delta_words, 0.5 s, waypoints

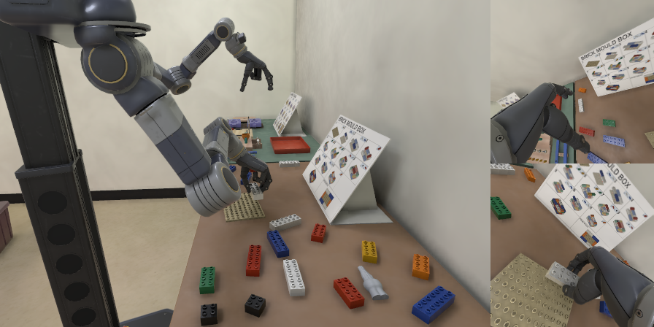R 22 387 880, 1 100 0, 98 -1 18, 25, tips 15 25 124, 23 65 126, 6 65 125, -10 42 56, -22 42 51. L 41 78 1138, 0 100 0, -93 0 -36, 96, tips 15 12 123, 24 -105 124, 6 -106 125, -10 -40 66, -21 -39 60. Base. Camera 465, -1 32 95, 100 3 0

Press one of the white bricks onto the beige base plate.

R right 5 down 26 near 13 close 14t504535486i497480493m499483493r500500500l500500500 L left 28 down 69 away 21 cw 9 close 31t500479501i500520501m500520500r500500500l501501500 B500500500
